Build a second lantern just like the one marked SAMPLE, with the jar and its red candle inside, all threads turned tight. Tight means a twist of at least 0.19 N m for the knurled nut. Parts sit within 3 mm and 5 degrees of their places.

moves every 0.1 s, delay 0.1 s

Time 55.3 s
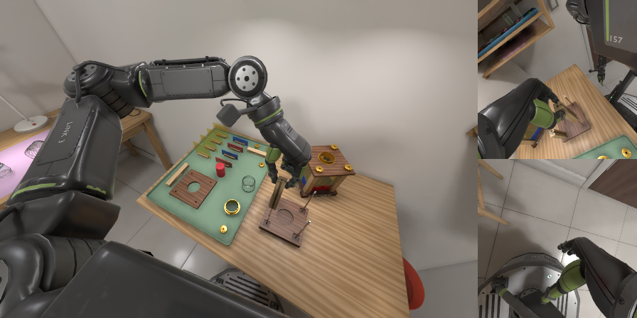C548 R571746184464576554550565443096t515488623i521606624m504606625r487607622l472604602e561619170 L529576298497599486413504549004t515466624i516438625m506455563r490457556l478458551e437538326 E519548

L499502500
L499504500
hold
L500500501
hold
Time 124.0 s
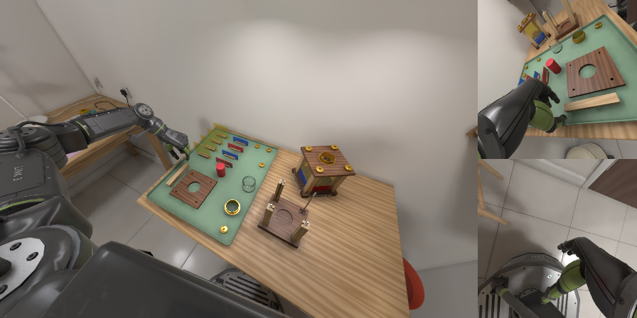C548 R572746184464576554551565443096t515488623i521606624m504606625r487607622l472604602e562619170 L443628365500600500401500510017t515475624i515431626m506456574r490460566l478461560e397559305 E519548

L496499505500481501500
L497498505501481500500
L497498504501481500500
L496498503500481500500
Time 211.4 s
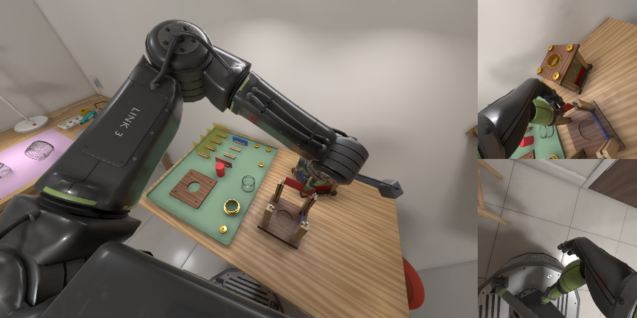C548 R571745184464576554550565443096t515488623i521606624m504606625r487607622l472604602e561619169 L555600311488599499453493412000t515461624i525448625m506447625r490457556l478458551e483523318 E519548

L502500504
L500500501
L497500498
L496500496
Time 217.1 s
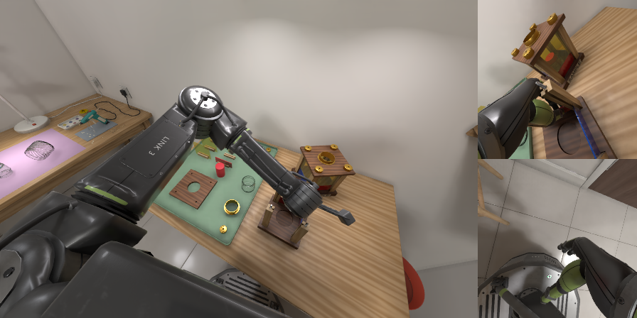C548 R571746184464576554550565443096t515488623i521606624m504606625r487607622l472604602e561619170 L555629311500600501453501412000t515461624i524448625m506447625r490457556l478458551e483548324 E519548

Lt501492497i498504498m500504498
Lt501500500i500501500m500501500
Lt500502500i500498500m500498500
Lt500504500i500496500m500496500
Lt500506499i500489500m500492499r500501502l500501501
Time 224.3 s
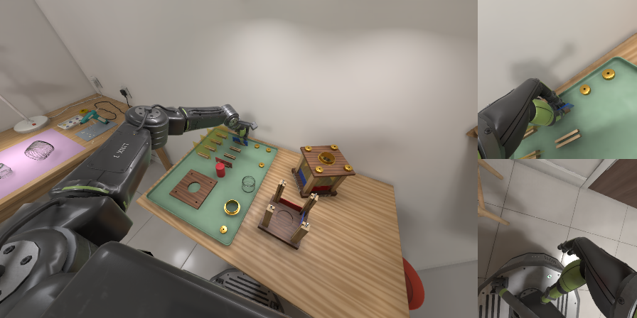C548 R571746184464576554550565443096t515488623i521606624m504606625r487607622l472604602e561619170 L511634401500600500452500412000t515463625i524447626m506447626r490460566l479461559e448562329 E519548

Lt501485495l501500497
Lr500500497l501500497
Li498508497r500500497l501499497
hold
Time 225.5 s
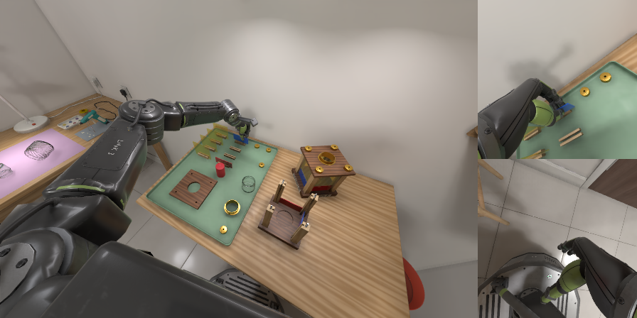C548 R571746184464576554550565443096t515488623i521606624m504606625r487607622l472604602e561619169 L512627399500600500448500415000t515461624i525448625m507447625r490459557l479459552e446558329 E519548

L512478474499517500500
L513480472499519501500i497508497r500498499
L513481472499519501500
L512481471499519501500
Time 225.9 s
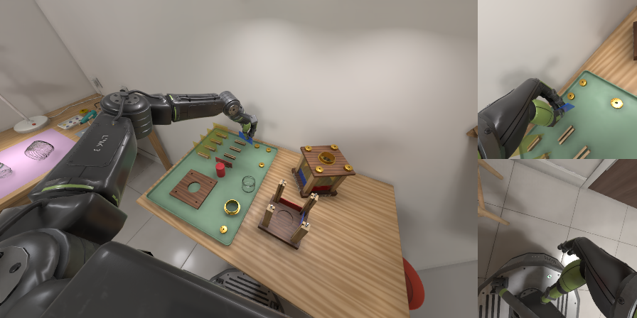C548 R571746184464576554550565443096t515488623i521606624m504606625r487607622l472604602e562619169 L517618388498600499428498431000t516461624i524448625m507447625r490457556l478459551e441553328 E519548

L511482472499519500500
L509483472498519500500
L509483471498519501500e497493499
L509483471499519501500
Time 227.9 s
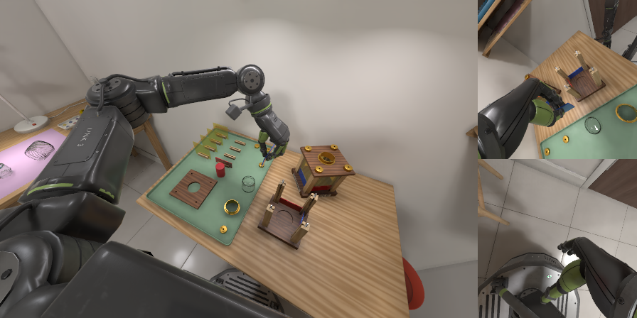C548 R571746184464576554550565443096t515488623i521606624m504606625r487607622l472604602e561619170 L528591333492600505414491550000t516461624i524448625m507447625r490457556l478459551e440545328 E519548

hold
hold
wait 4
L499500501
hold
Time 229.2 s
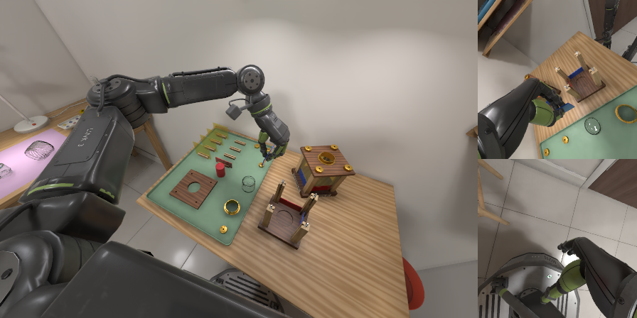C548 R571746184464576554550565443096t515488623i521606624m504606625r487607622l472604602e561619170 L528591332493600504414491550000t516461624i524448625m507447625r490457556l478459551e440546328 E519548

L505499459504499497500e496492498
L506499454504499497500e498488498
L506500456503500498500
L505503465503500498500
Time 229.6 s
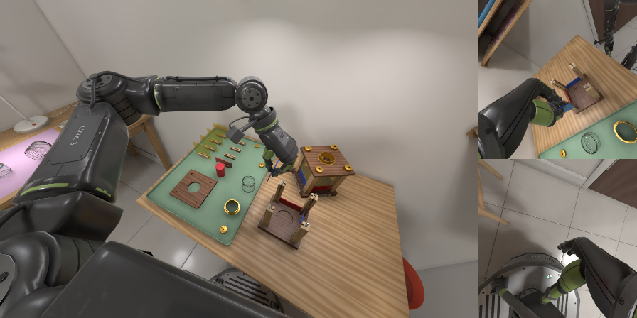C548 R571746184464576554550565443096t515488623i521606624m504606625r487607622l472604602e561619170 L530591316496599510413491549000t516461624i524448625m507447625r490457556l478459551e438542327 E519548

L503507475
L501510488
L500512497
L499511501
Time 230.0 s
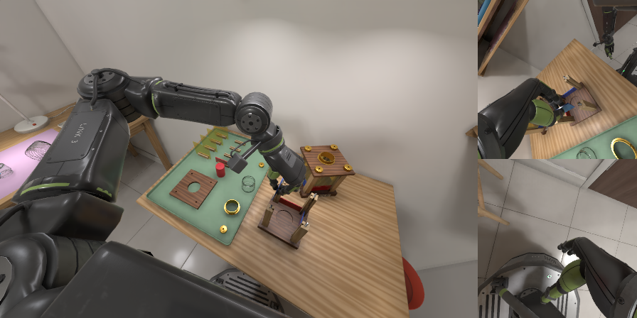C548 R571746184464576554550565443096t515488623i521606624m504606625r487607622l472604602e561619170 L532594304497599513413491548000t516461624i524448625m507447625r490457556l478459551e440541328 E519548

L499508501
hold
L500500500
hold
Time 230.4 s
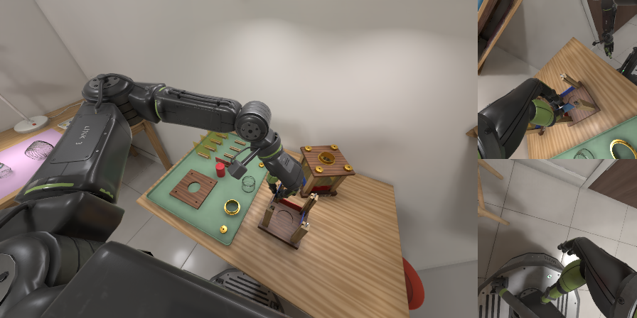C548 R571746184464576554550565443096t515488623i521606624m504606625r487607622l472604602e561619170 L532598304497599512413492548000t516461624i524448625m507447625r490457556l478459551e440543328 E519548

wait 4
L501500500
L501501499
L501501499500500499500
L502501499
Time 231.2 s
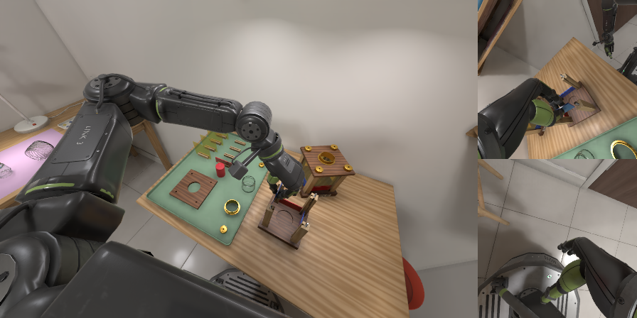C548 R571746184464576554550565443096t515488623i521606624m504606625r487607622l472604602e561619170 L532598304497599512413492548000t516461624i524448625m507447625r490457556l478459551e441543328 E519548

L502502499
L502502498t503486495m499505498
L501501499
hold
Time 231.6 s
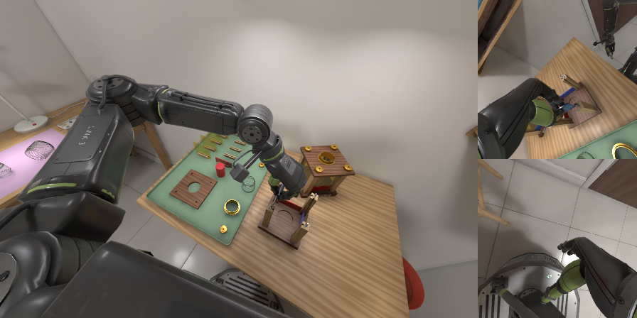C548 R571746184464576554550565443096t515488623i521606624m504606625r487607622l472604602e561619170 L533599303498599513413492548000t516461624i524448625m507447625r490457556l478459551e442544328 E519548

L497500502
L495500503
L495500502
L498500501
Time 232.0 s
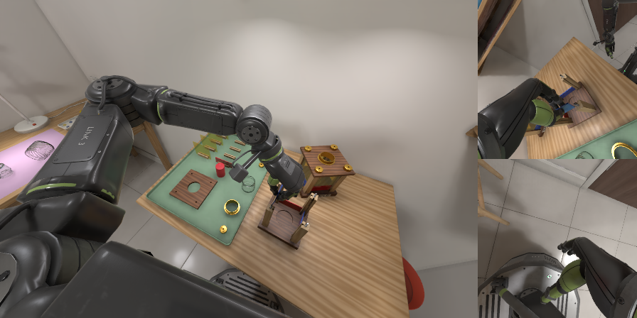C548 R571746184464576554550565443096t515488623i521606624m504606625r487607622l472604602e561619170 L532599304498599513413492548000t516460624i524448626m506447625r490457556l478459551e440544328 E519548

L502500499e503496500
L505500497
hold
hold
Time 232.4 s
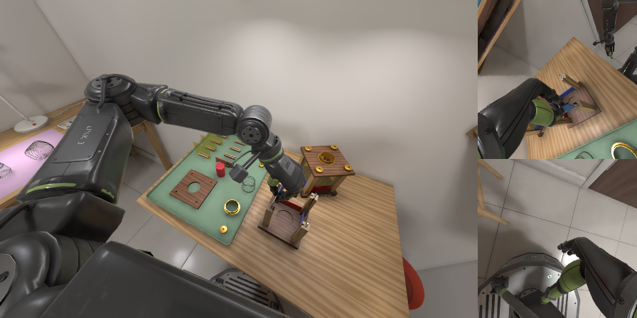C548 R571746184464576554550565443096t515488623i521606624m504606625r487607622l472604602e561619170 L533600303498599512413492548000t516460624i524448626m506447625r490457556l478459551e441543328 E519548

L497500502
L495500503
L495500503
L498500501
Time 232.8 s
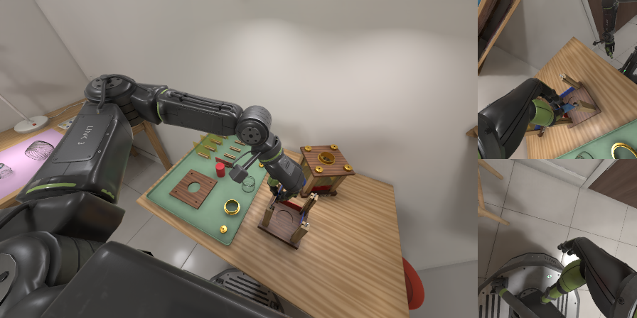C548 R571746184464576554550565443096t515488623i521606624m504606625r487607622l472604602e561619170 L532600304498599513413492548000t516460624i524448626m506447625r490457556l478459551e441544328 E519548

L503500498
L505500497
L504500498
L501500500
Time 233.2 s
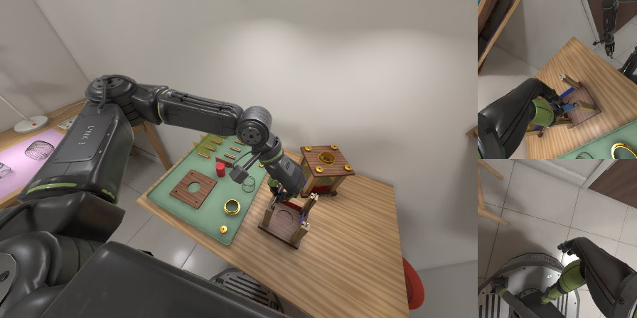C548 R571746184464576554550565443096t515488623i521606624m504606625r487607622l472604602e561619170 L533600303498599512413492548000t516460624i524448626m506447625r490457556l478459551e441544328 E519548

L497500502
L494500504
L495500503
hold
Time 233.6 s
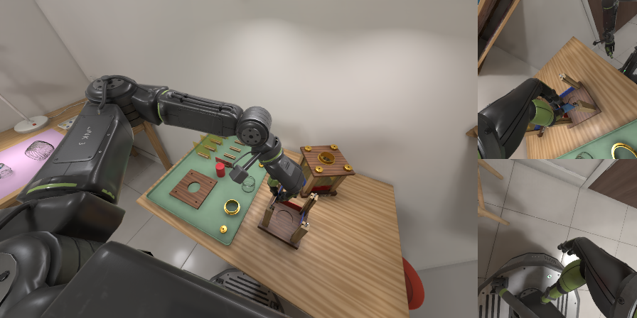C548 R571746184464576554550565443096t515488623i521606624m504606625r487607622l472604602e561619170 L532600304498599513413492548000t516460624i524448626m506447625r490457556l478459551e441544328 E519548

L502500498
L505500496
L504500498
L501500500
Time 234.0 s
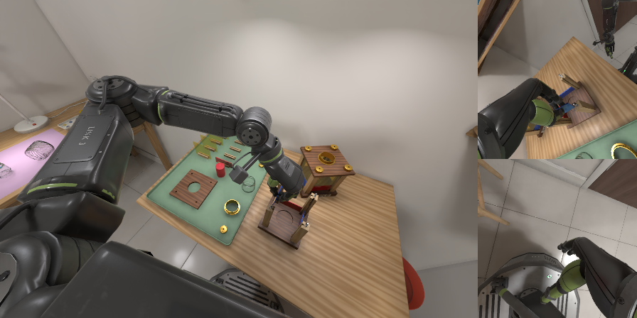C548 R571746184464576554550565443096t515488623i521606624m504606625r487607622l472604602e561619170 L533600303498599512413492548000t516460624i524448626m506447625r490457556l478459551e442544328 E519548

L497500502t502487495m499507497
L494500503
L496500501
L499500498500500499500
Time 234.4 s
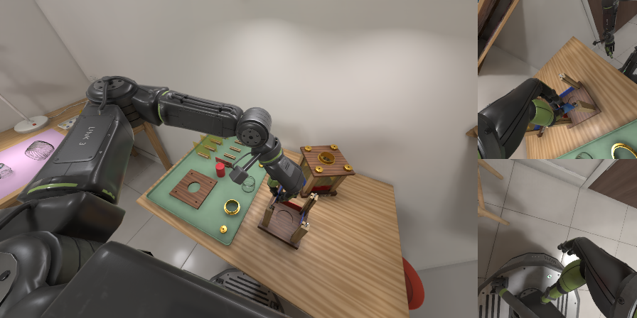C548 R571746184464576554550565443096t515488623i521606624m504606625r487607622l472604602e561619170 L532601304498599512413492548000t515461624i524448626m506447625r490457556l478459551e441545328 E519548

L500500498500498499500
L498500499499497499500
L498500500499497499500
L499500500500499500500
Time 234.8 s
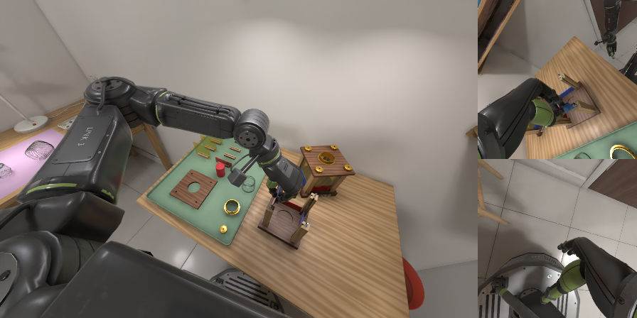C548 R571746184464576554550565443096t515488623i521606624m504606625r487607622l472604602e561619170 L532601303499599512412494546000t515461624i524448626m505447625r490457556l478459551e439545328 E519548

L500500500500504500500
L501499499499508500500
L501499499499506501500
L500500500499502501500
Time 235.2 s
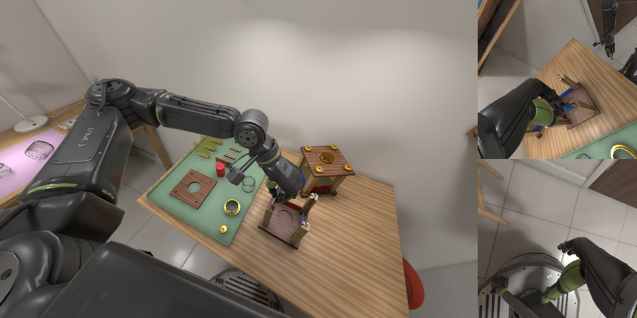C548 R571746184464576554550565443096t515488623i521606624m504606625r487607622l472604602e561619170 L532601303500599511414494550000t515461624i524448626m505447625r490457556l478459551e440546328 E519548

L499500501499496500500
L498500502499492500500
L498500501500493500500e497495499
L499499500500498501500
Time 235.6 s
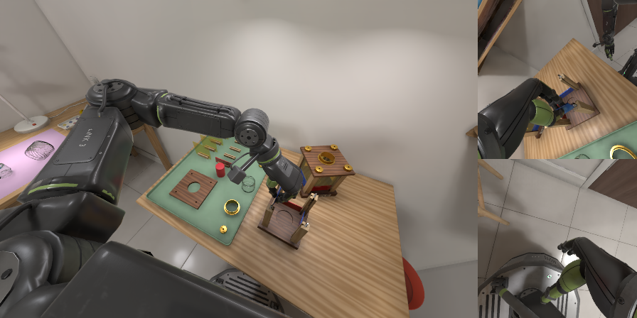C548 R571746184464576554550565443096t515488623i521606624m504606625r487607622l472604602e561619170 L532601303499600510412494547000t515461624i524448626m505447625r490457556l478459551e440546328 E519548

L501499499499504501500
L502500499499509500500
L501500499499507500500
hold
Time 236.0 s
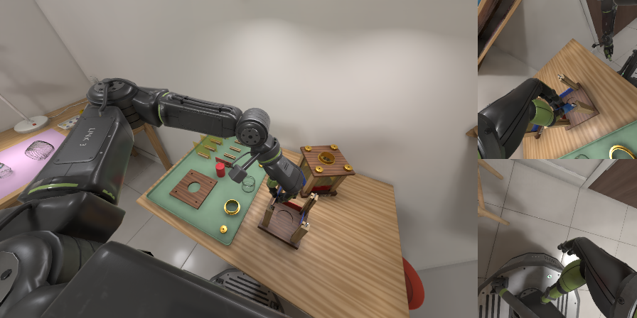C548 R571746184464576554550565443096t515488623i521606624m504606625r487607622l472604602e561619170 L532601303499600509414494551000t515461624i524448626m505447625r490457556l478459551e441546328 E519548

L498500501499495500500
L498500502499490500500
L498499502500493501500
L499499501500498501500
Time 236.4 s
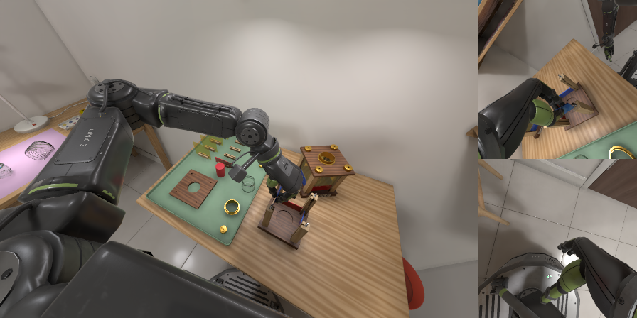C548 R571746184464576554550565443096t515488623i521606624m504606625r487607622l472604602e561619170 L532602303498600508411495546000t515461624i524448626m505447625r490457556l478459551e440546328 E519548

L501500500499505500500
L502500499499510500500
L501500499499508500500
L500499500500502501500e502497500
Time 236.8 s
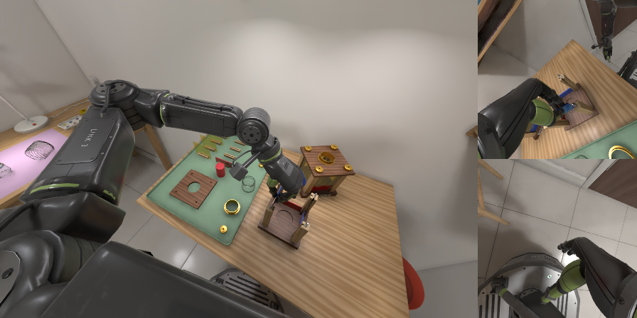C548 R571746184464576554550565443096t515488623i521606624m504606625r487607622l472604602e561619170 L533602303498600507414494551000t515461624i524448625m505447625r490457556l478459551e441547328 E519548

L498499501500494501500e498493499
L498499502499489500500
L498500502499492500500
hold
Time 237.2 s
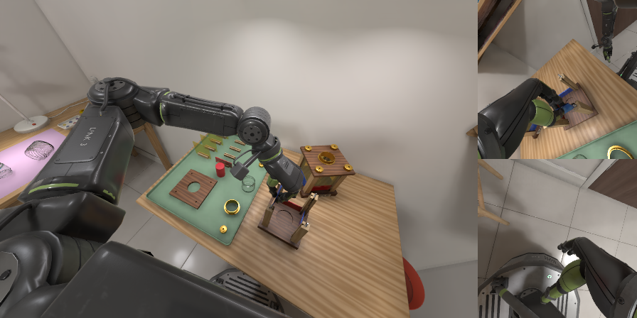C548 R571745184464576554550565443096t515488623i521606624m504606625r487607622l472604602e561619169 L532601304496600506411494546000t515461624i524448625m505447625r490457556l478459551e440545328 E519548

L499500501498503499500
L500500502496505498500
L499500502496504497500
L499500502497502497500
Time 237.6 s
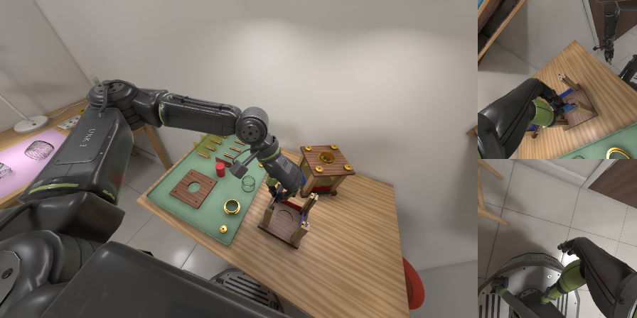C548 R571745184464576554550565443096t515488623i521606624m504606625r487607622l472604602e562619169 L532602304498600503412496548000t515461624i524448625m505447626r490457556l478459551e440547328 E519548

L499500502498500498500
hold
hold
hold
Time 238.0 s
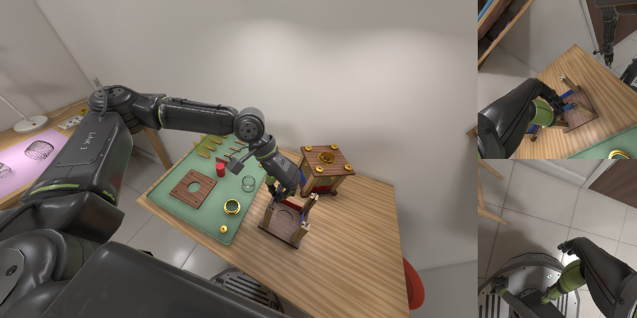C548 R571745184464576554550565443096t515488623i521606624m504606625r487607622l472604602e562619169 L532602304501600500413501549000t515461624i524448625m505447625r490457556l478459551e438549328 E519548

L500502500
L500506500
L499515500
L499523500e500509500
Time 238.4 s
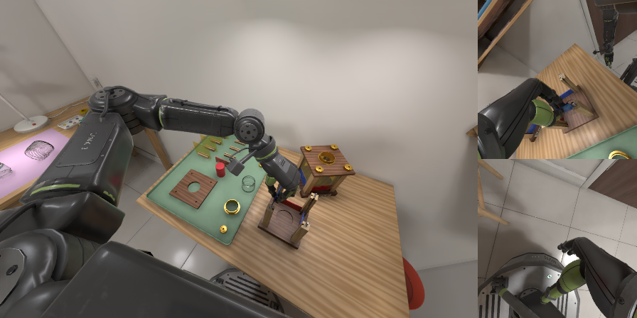C548 R571745184464576554550565443096t515488623i521606624m504606625r487607622l472604602e562619169 L532603304501600500413501549000t515461624i524448625m505447626r490457556l478459551e438550328 E519548

L500528500e501512500
L500530500e502515500
L500531500e502516500
L499530500e502516499
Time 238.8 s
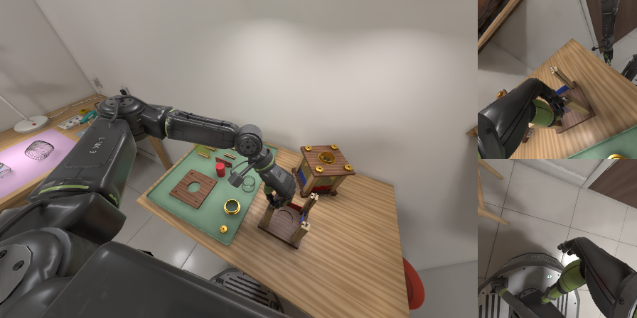C548 R571745184464576554550565443096t515488623i521606624m504606625r487607622l472604602e562619169 L532615304500600500413500549000t515461624i524448625m505447625r490457556l478459551e439556328 E519548

L499527500e501513500
L500521500
L500514500t501487495m500506496
L500507500
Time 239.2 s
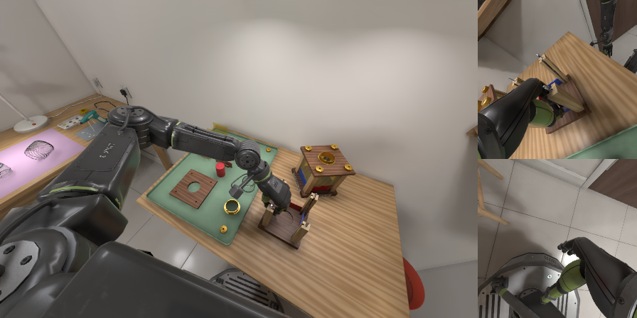C548 R571745184464576554550565443096t515488623i521606624m504606625r487607622l472604602e562619169 L532627304500600500413500549000t515461624i524448625m505447625r490457556l478459551e440561328 E519548

L499503500
hold
hold
hold
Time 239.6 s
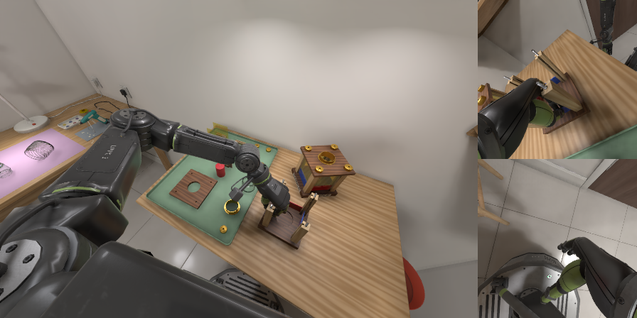C548 R571745184464576554550565443096t515488623i521606624m504606625r487607622l472604602e562619169 L532629304501600500413500549000t515461624i524448625m506447625r490457556l478459551e440563328 E519548

Lt501493498i499504499m500503499
Lt500499500i500501500m500501500
Lt500502500i500498500m500498500
Lt500504500i500495500m500496500
Lt500506500i501488501m500493500r500501502l500501501
Lt500506500i500492499m500494500r500502505l501503503
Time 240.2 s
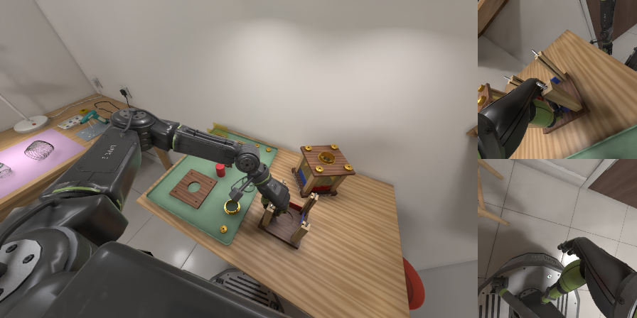C548 R571745184464576554550565443096t515488623i521606624m504606625r487607622l472604602e562619169 L532629304501600500413500549003t515463624i524446626m506445625r490457556l478459551e440563328 E519548

Lt500502500i500496499r500501504l501502505
Lr500502506
Lr500501505
Lr500501504l500499503
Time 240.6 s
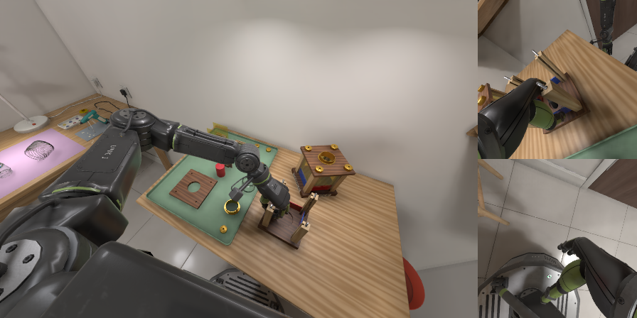C548 R571745184464576554550565443096t515488623i521606624m504606625r487607622l472604602e562619169 L532629304501600500413500549014t515468624i524438625m506439625r490459561l479461555e440563328 E519548

Lm501499500
Lr500500502l500500503
hold
L500494500
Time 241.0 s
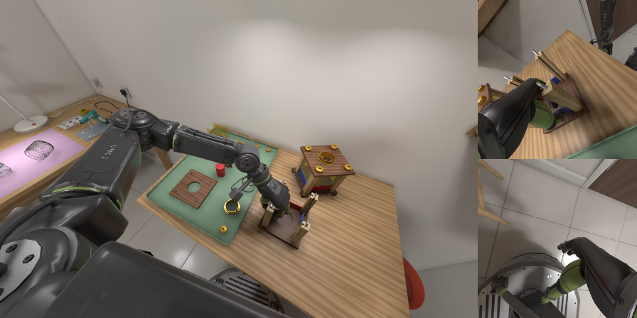C548 R571745184464576554550565443096t515488623i521606624m504606625r487607622l472604602e562619169 L532629304501600500413500549014t515467624i524438625m506439625r490460565l479460558e440563328 E519548

L500484500
L500470501
L500458501
L499452500e496474500
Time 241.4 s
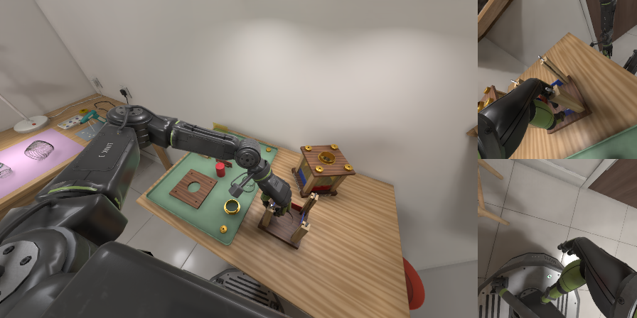C548 R571745184464576554550565443096t515488623i521606624m504606625r487607622l472604602e562619169 L532622304501600500413501549014t515467624i524438625m507438625r490460566l478461559e439559328 E519548

L499450500e497473500
L498457505500497500500t500503500i500497500m500497500e494477498
L495472514500491500500e489484497
L493487521500485500500e485491496
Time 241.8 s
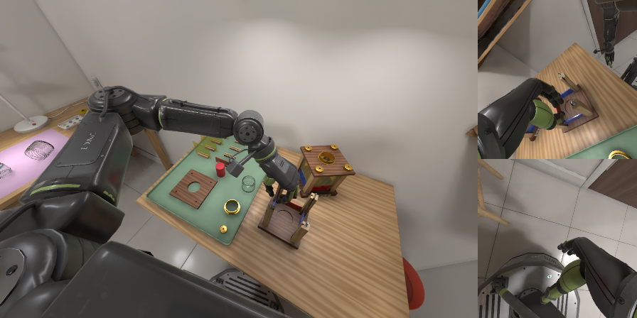C548 R571745184464576554550565443096t515488623i521606624m504606625r487607622l472604602e562619169 L532602305501600501412501547015t515468624i524438625m507438625r490460566l478461559e437549328 E519548

L491496526500482500500e483494495
L490502527499482500500e484497495
L489504527500482500500e485497494
L489504526500481500500
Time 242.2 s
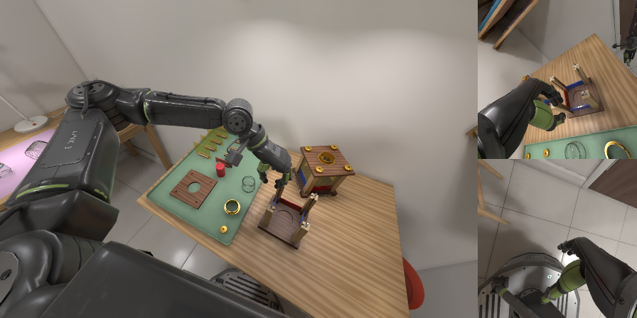C548 R571746184464576554550565443096t515488623i521606624m504606625r487607622l472604602e561619170 L528599315501600500403501524020t515470624i524435625m507435625r490460566l478461559e431546326 E519548

L488505526500481500500
L487506526500481500500
L486508526500482501500
L485509526501482501500
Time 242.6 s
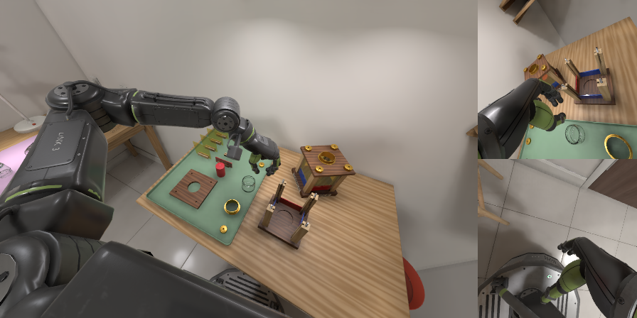C548 R571745184464576554550565443096t515488623i521606624m504606625r487607622l472604602e562619169 L523601327501600500400501495020t515470624i524435625m507435625r490460566l478461559e424545323 E519548

L484510526501481500500
L483510525500481500500
L481510524500481500500
L481511524500481501500e490502495
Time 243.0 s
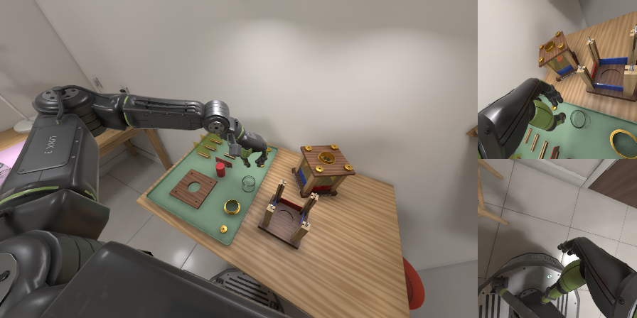C548 R571745184464576554550565443096t515488623i521606624m504606625r487607622l472604602e562619169 L516606338501600500405501468020t515470624i524435625m507435625r490460566l478461559e419547321 E519548

L480512524500481501500e492502496
L480512524501482500500e491504495
L478513523501482500500
L478513522500482500500
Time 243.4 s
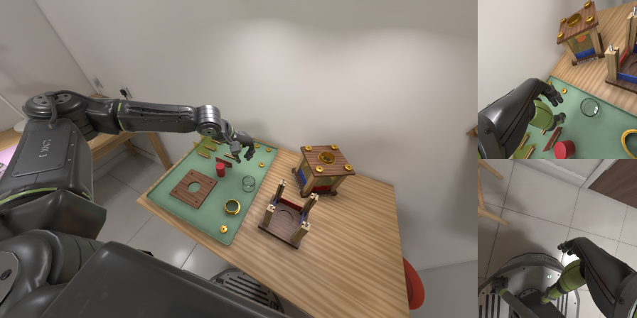C548 R571745184464576554550565443096t515488623i521606624m504606625r487607622l472604602e562619169 L508611349500600500418500442020t515470624i524435625m507435625r490460566l478461559e414549319 E519548

L477514521500481500500
L476515521500481501500
L475516521500481501500
L479516518500484500500
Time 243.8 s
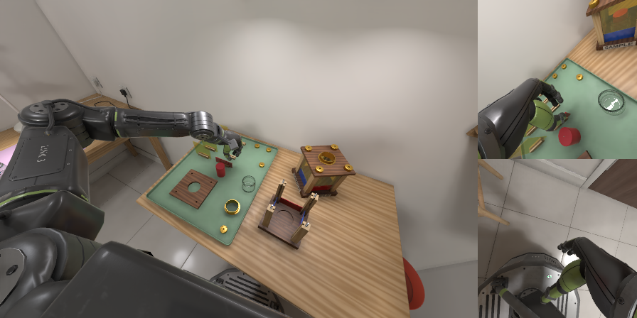C548 R571745184464576554550565443096t515488623i521606624m504606625r487607622l472604602e562619169 L498617358500600500438500422020t515470624i524435625m507435625r490460566l478461559e411552317 E519548

L486515512500489500500
L493511507500494500500
hold
L500500500
